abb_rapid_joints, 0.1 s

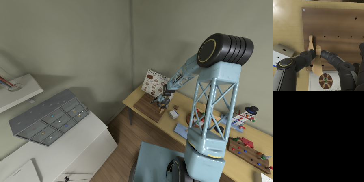R joints 0 39 11 119 -9 22 -48, 611 109 924, -1 6 -100, 42 90 5, 8, tips 0 -17 175, 30 108 170, 0 14 178, -30 108 170. Torso joints 609. Base. Camera 17 224 1760, 66 17 -74, 25 -97 0
MoveAbsJ [-0.2,39.3,11.1,119.1,-9.1,22.1,-47.9], vmax, fine, tool0;
g_MoveTo 8.1;
Set_thumb [0.0,-17.5,175.4];
Set_index [30.3,107.8,169.5];
Set_middle [0.0,14.0,178.0];
Set_ring [-30.3,108.0,169.7];
Set_torso [608.9];
Set_base [0.0,0.0,0.0];

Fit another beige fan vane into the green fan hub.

MoveAbsJ [6.4,34.6,12.2,120.8,-7.8,25.0,-50.2], vmax, fine, tool0;
g_MoveTo 0.0;
Set_thumb [0.0,-13.0,173.9];
Set_index [30.3,103.6,171.6];
Set_middle [0.0,7.0,175.5];
Set_ring [-30.3,105.5,171.2];
